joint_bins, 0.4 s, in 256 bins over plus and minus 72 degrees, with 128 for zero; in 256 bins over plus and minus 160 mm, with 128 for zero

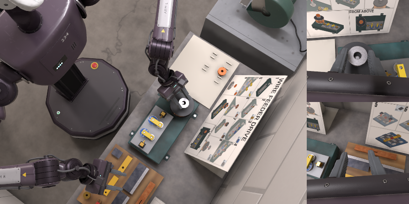R joints 66 80 -61 124 -52 -17 -74, 542 -249 219, 68 25 -69, 35 -94 0, 40. L joints 98 50 -108 117 -51 -35 -42, 561 139 146, 66 -12 -74, -17 -99 0, 40. Torso joints 725. Base. Camera 633 -167 1401, -13 18 -97, 82 57 0

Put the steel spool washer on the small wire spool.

128 128 128 128 128 128 128 94 128 128 128 128 127 128 129 67 128 128 128 128
